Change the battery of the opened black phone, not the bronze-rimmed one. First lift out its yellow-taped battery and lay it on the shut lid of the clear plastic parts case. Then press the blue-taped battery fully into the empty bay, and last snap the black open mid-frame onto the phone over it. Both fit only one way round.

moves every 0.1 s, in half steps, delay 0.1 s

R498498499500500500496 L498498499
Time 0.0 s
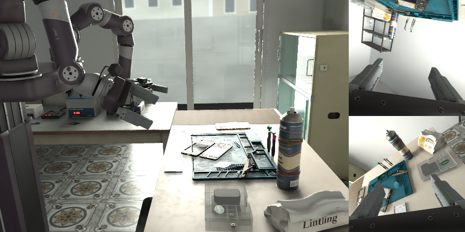C516 R484556460586550511488541410094e413463468 L481569598579507439560507579094e438498637

R501498503504504499500 L498496499503502499500
R503496510514512496500 L499492502507506498500
R509494518527522494500 L501488504514510496500
R512492525538530494500 L502486505521512494500
R519492532549536491500 L504484506526516492500
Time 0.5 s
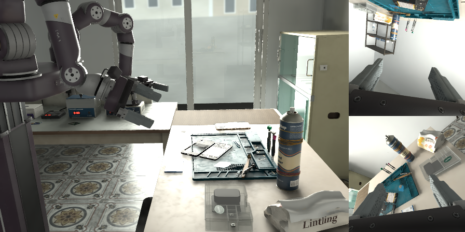C516 R486556463588547508479553418090e414463470 L481568599576510436564500577094e438495637

R523490537560542486500 L506480508529520491500
R526490543567546483500 L508476509534522488500
R524488546574546481500 L507474511536522487500
R524488546577544480500 L507476511536524487500
R525488544580542476500 L507476511536524487500
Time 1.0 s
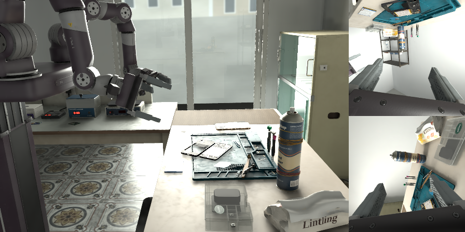C516 R492554473594535496465590474090e420466479 L483563601566523428575473560094e437483636

R527488545580538475500 L509476511538524488500
R525488544583536473500 L509476511538524488500
R524488546584534471500 L507476511537524485500
R524488546586532470500 L507476511537524485500
R524490546587530468500 L508476513537524485500
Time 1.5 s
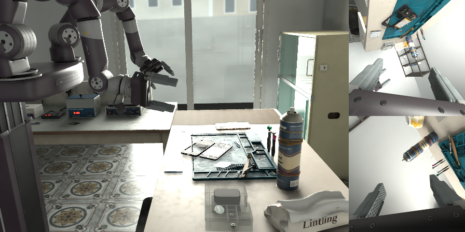C516 R499551486597521484491585551090e426471493 L485557604553541426581449529094e435471632

R525490544589528467500 L508476513537524485500
R524490546589526467500 L508474513537524483500
R524490546590524465500 L508474513537524483500
R522490546590522465500 L508476513537524483500
R523490544593520464500 L510476514539524484500
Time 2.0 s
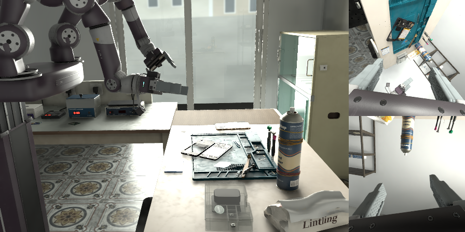C516 R506549497596511473524528593090e428477507 L488552608546557432576435496094e433460626

R525490544593520464500 L510476514539524484500
R522492546593518462500 L509474516537524483500
R522494546593518462500 L509474516537524483500
R524494546593518462500 L511474517539524484500
R524492546593518462500 L510474514539524484500
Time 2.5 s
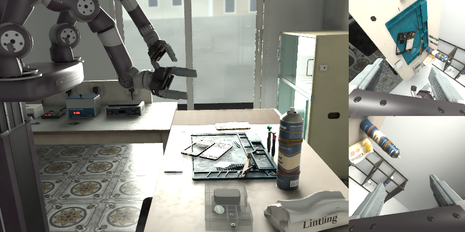C516 R513547510592508461534435567090e428482517 L491546613542574447559434454094e430452619

R522494546596518461500 L511474517537524483500
R522494546596518461500 L511474517537524483500
R524494546595518463500e497522520 L511472517539522484500e492486487
R524494546593520462500 L511472517540522482500
R522494546593522462500 L511472517540522482500
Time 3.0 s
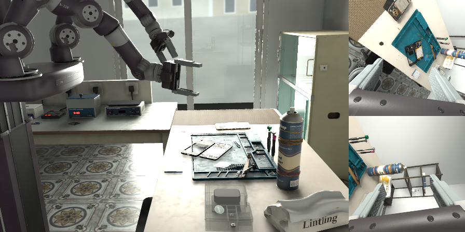C516 R520546523588515454509401486090e428487524 L495539618544583466537449422094e426445613

R522496548594522465500 L511472517542522483500
R524496548594522465500 L511472517539520484500
R524496548592524466500 L514472515539520484500
R522498546591526470500 L513470517539520484500
R519498542580524475500 L512472515535516484500
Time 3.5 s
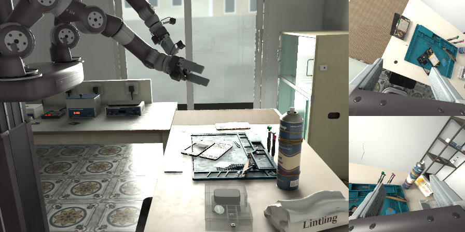C516 R527546535583528453472447420090e429492529 L499532623552585487514477404094e421441607

R515498537568522479500 L509476511530514487500
R512496527554518485500 L506482508524510491500
R508496520539514490500 L504486506519508494500
R504498512525508494500 L501492503510504495500
hold
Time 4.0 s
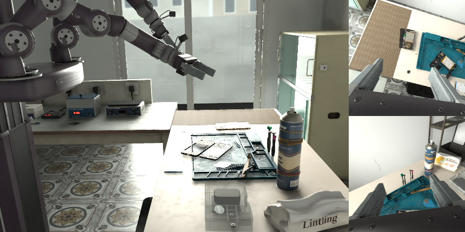C516 R530545544580540456452498412090e432495533 L501528626558581501502499400094e417439603

hold
L496496499
hold
hold
hold
R495496496 L497496497
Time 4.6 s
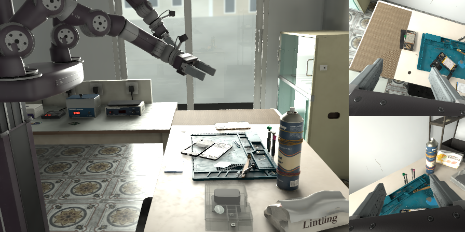C516 R531546544580541456452500412090e432495533 L501527626559581501502500400094e417439603

hold
R497496497
L497498497
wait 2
R497504497 L497502497
R497512497e500518500 L497512497e500516500
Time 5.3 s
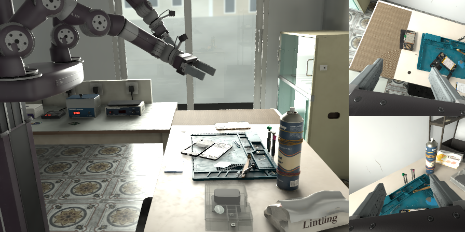C516 R530545544580541456452500412090e432495532 L501527626559581501502500400094e417438603

R497522497e500530500 L496522499e500528500
R499532497e500538500 L496532499e500538500
R498538499e502544501 L498538499e502542501
R496550499e502550501 L499548497e504550501
R496556499e502556501 L499556497e506554502
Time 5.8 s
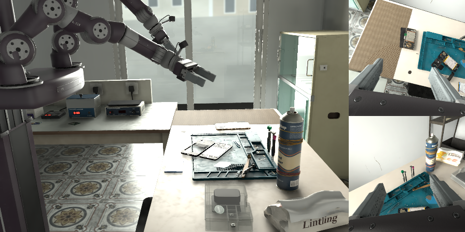C516 R530552544580541456452500412090e432502532 L501534626559581501502500400094e417446603

R499554497e502554501 L497554497e504552501
R499548497e502550501 L496548499e502550501
R499542497e502548501 L496542499e500548500
R496546499e502550501 L499546497e502550501
R496546499e502550501 L499546497e504548501
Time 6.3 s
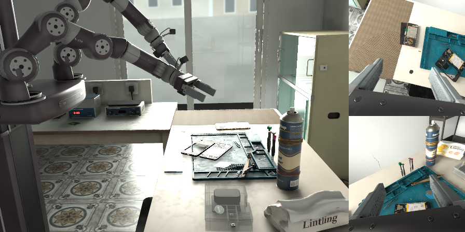C516 R530566544580541456452500412090e432515532 L501548626559581501502500400094e417459603

R499542497e502546501 L499542497e502546501
R499540497e502544501 L496540499e500544500
R497540497e500544500 L496540499e500544500
R496542499e500546500 L496542499e502544501
R498538499e502544501 L499540497e502544501
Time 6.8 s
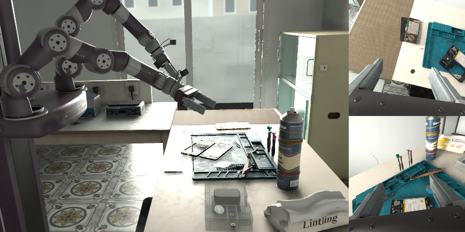C516 R530578544580541456452500412090e432527532 L501560626559581501502500400094e417471603

R498540499e502544501 L499540497e502544501
R499542497e502544501 L499540497e502544501
R497542497e502546501 L496542499e502544501
R499540497e502544501 L496540499e502544501
R498538499e502542501 L498538499e500542500
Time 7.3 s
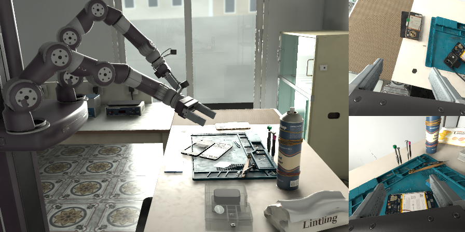C516 R530590544580541456452500412090e432539532 L501572626559581501502500400094e417482603

R498540499e502544501 L499538497e502542501
R496538499e500542500 L499540497e502542501
R497540497e500542500 L498540499e502542501
R499538497e502542501 L498538499e500542500
R499536497e502542501 L496536499e500540500
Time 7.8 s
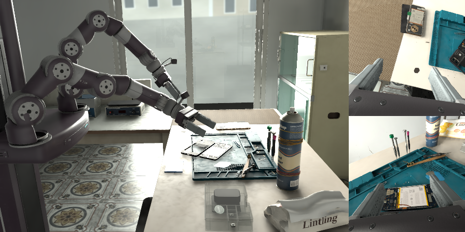C516 R530600544580541456452500412090e432549532 L501582626559581501502500400094e417493603

R498530499e500536500 L497530497e498536499
R498522499e500528500 L499520497e496530499
R496512499e500518500 L499510497e498518499
hold
hold
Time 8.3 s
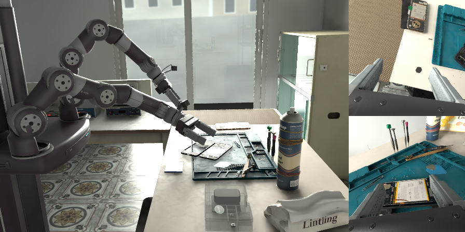C516 R530607544580541456452500412090e432557532 L501589626559581501502500400094e416501602

R499500497 L498500499
hold
hold
R507508492
R517518487
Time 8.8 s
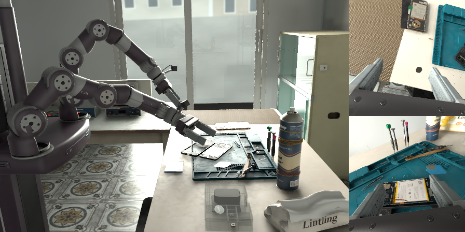C516 R530608544580541456452500412090e432557532 L501590626559581501502500400094e417501603

R525528483500502500500e525518502
R525530483
R519526487
R511520491
R504514495
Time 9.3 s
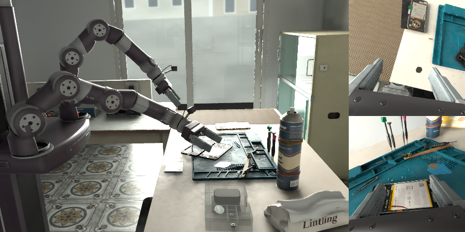C516 R536614540580541455451500413090e437562532 L501590626559581501502500400094e417501603

R499510497500500500500
hold
R498500499
hold
hold
R499500497
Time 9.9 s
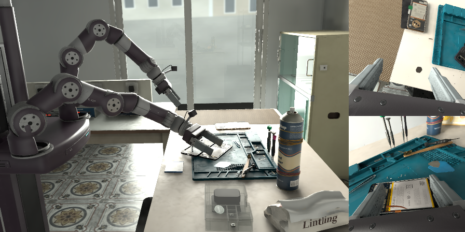C516 R537617540580541455451500413090e437565532 L501590626559581501502500400094e417501603

R496504499
R496510499
R496516499
hold
R499514497
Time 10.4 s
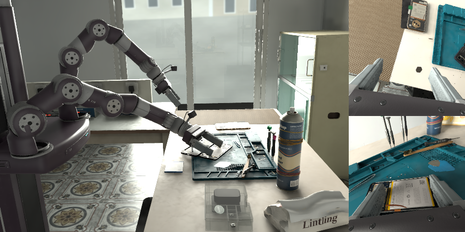C516 R537618540580540455451499413090e437566532 L500589626559581501502500400094e417501603

R499514497
hold
R497514497
R497514497504500501496
hold
hold
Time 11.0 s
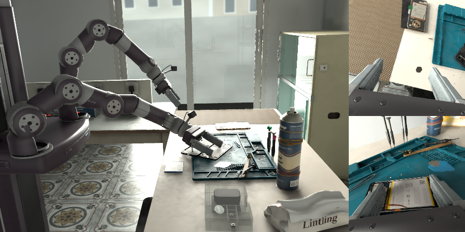C516 R537618540580539455451499413089e438567533 L501590626559581501502500400094e417501603

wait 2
R499512497503500503500
R499508497
R499504497501500504500
R499502497498500506500
R499500497496500505500
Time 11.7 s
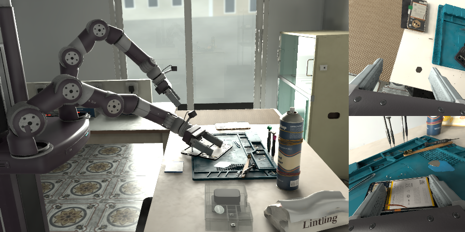C516 R537618540579540454451498413088e438566533 L501590626559581501502500400094e417501603

R499498497494500504500
hold
hold
hold
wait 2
R497500497499500502505
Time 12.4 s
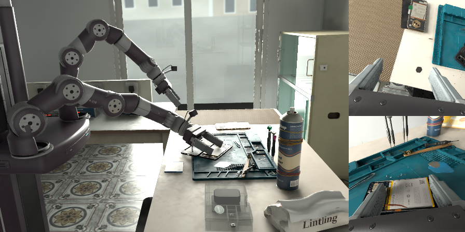C516 R537617540579541453451494413088e438566533 L501590626559581501502500400094e417501603

hold
R499500497500502500500
R497498497503512497500
R497498497506520496500
R496500499506520496500e515518518
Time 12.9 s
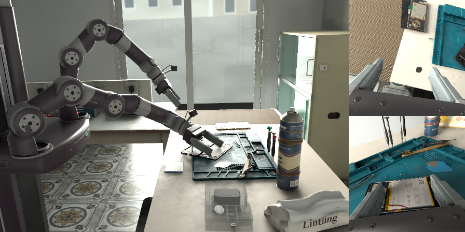C516 R537617540576541450447496416093e438567534 L501590626559581501502500400094e417501603

R496502499505514498500
R497502497
R497502497
hold
hold
hold
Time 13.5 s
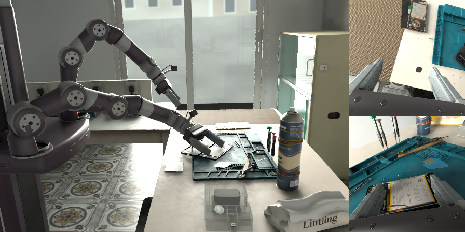C516 R536618540573541445440499420093e440569536 L501590626559581501502500400094e417501603

R499502497500500500491
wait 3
R498500499
R499496497
R499490497
R499480497
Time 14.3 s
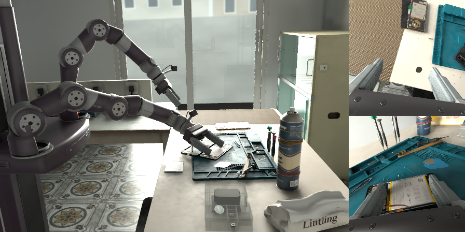C516 R536618540573540445440499420087e440570536 L501590626559581501502500400094e417501603

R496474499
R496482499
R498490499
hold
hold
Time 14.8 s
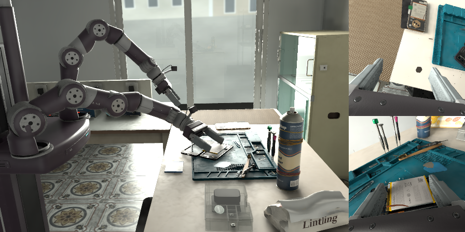C516 R536614540573541445440499420087e440566536 L501590626559581501502500400094e417501603

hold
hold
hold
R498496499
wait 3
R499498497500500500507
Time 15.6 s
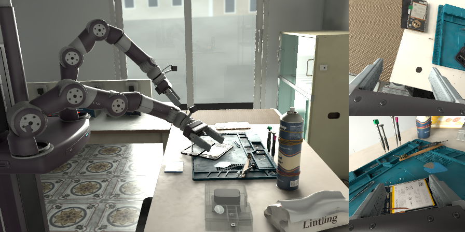C516 R537614540573541445440499420088e440566536 L501590626559581501502500400094e417501603

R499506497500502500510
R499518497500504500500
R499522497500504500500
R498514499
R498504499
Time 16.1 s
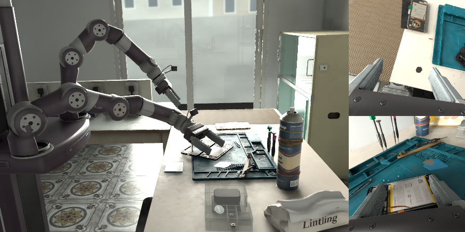C516 R537617540571541443438499422088e441570537 L501590626559581501502500400094e417501603

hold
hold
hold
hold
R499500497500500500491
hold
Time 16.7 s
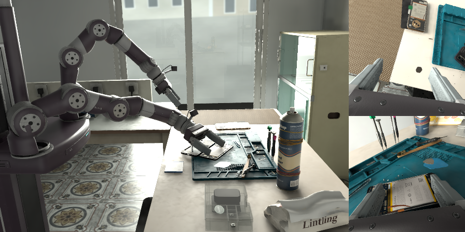C516 R537618540571541443438499422094e441571537 L501590626559581501502500400094e417501603

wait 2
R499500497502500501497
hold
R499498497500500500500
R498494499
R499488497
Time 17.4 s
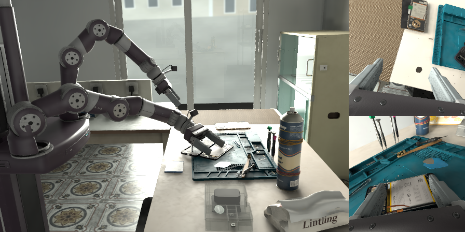C516 R537618540571541443438499422087e441571537 L501590626559581501502500400094e417501603

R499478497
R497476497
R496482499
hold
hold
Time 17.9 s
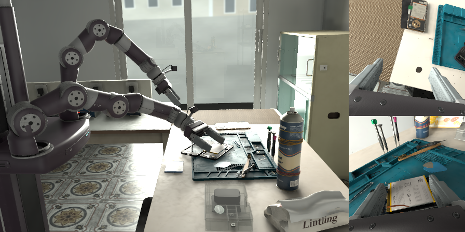C516 R537614540571541443438499422088e441568537 L501590626559581501502500400094e417501603

hold
R497476484
R496458467500498500500
R495452439500494500500
R494458413500494500500
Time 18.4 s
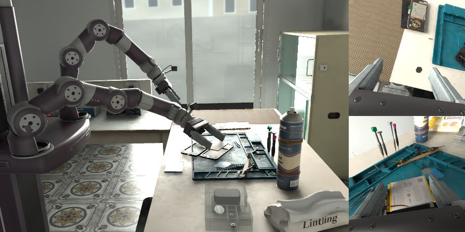C516 R537609536572541444439499421088e440563535 L501590626559581501502499400094e417501603

R492466394500494500500
R492474387500492500500
R491480385500492500500
R491484385500492500500
R491488383500492500500
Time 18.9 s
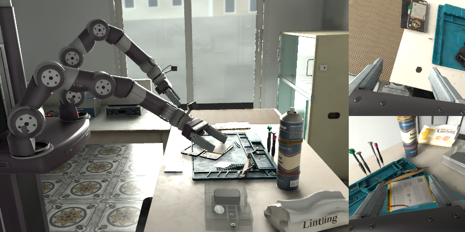C516 R536602509577540450446500416088e435545518 L501590626559581501502499400094e417501603

R493490384500492500500
R493492384500492500500
R491496385500492500500
R491498385500492500500
R492500385500490500500
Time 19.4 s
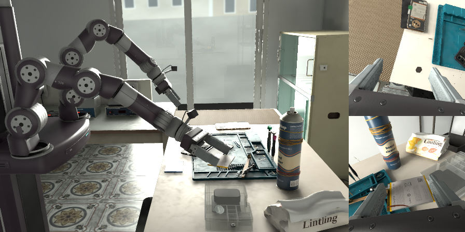C516 R534601479580541457453500412088e430540501 L501590626559581501502499400094e417501603

R492504385500490500500
R492508387500492500500
R491512396499492497500e488536449
R493516409499492497500e494538456
R493522432e496540467 Le498504499
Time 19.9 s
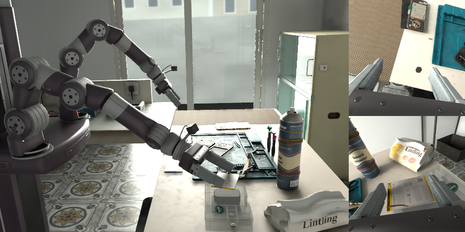C516 R533604450584541464460500408088e425545486 L501590626559581501502500400094e417501603

R496522456500498500500e499534478 Le502498501
R498512480e501518490
R498504493e501506496
Re501500498
hold
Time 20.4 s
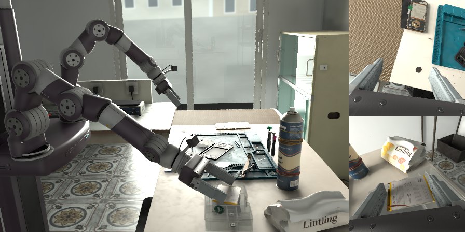C516 R533608442584541465462500408088e425552480 L501590626559581501502500400094e416501603

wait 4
R499498502
hold
hold
hold
R497504501
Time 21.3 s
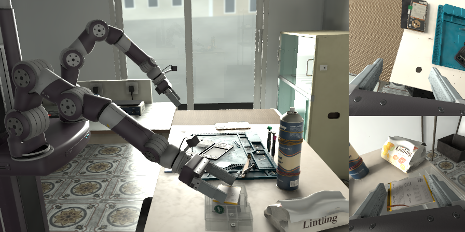C516 R533608443584541465462500408088e425552481 L501590626559581501502500400094e416501603

R497510501
R498512499e505504498
R498510499e508500496
Re505498498
hold
